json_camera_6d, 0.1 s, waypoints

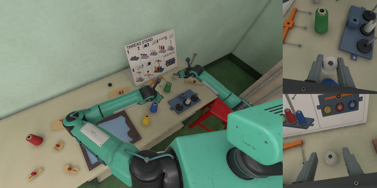R 295 -172 1136, -40 -8 91, 84 -42 33, 50. L 122 7 934, 46 5 89, 66 65 -38, 27. Base. Camera 913, 5 -55 -83
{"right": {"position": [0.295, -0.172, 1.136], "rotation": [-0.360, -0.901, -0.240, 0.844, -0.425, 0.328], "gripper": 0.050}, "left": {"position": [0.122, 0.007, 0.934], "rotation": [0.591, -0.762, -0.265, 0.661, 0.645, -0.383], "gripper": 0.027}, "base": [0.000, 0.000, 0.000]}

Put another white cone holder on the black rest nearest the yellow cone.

{"right": {"position": [0.294, -0.172, 1.136], "rotation": [-0.361, -0.901, -0.240, 0.844, -0.425, 0.328], "gripper": 0.050}, "left": {"position": [0.172, 0.017, 0.931], "rotation": [0.621, -0.729, -0.289, 0.606, 0.680, -0.413], "gripper": 0.021}, "base": [0.000, 0.000, 0.000]}
